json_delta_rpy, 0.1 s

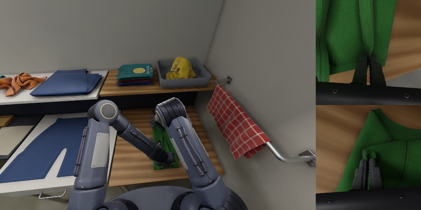R 620 -41 797, 45 5 -89, 42 -90 16, 3. L 314 -116 784, 0 -48 -88, 0 -88 48, 5. Base. Head -5 43. Camera 56 -6 1552, 72 -6 -69, -8 -100 0

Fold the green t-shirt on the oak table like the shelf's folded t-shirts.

{"right": {"position": {"x": -0.6, "y": 0.0, "z": 0.1}, "grip": 0.00}, "left": {"position": {"x": -0.5, "y": -0.5, "z": -0.2}, "grip": 0.06}}
